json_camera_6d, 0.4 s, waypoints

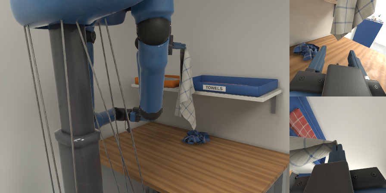R 189 -253 1289, 88 -2 47, 5 -99 -15, 2. L 46 114 1443, 99 6 -16, -16 21 -96, 58. Camera 623, -5 -98 -20
{"right": {"position": [0.189, -0.253, 1.289], "rotation": [-0.465, -0.153, 0.872, 0.051, -0.988, -0.147], "gripper": 0.002}, "left": {"position": [0.046, 0.114, 1.443], "rotation": [0.024, -0.976, -0.215, -0.165, 0.208, -0.964], "gripper": 0.058}}

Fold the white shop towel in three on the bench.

{"right": {"position": [0.193, -0.253, 1.283], "rotation": [-0.274, -0.180, 0.945, 0.052, -0.984, -0.172], "gripper": 0.000}, "left": {"position": [0.068, 0.115, 1.418], "rotation": [-0.010, -0.978, -0.207, -0.063, 0.207, -0.976], "gripper": 0.055}}
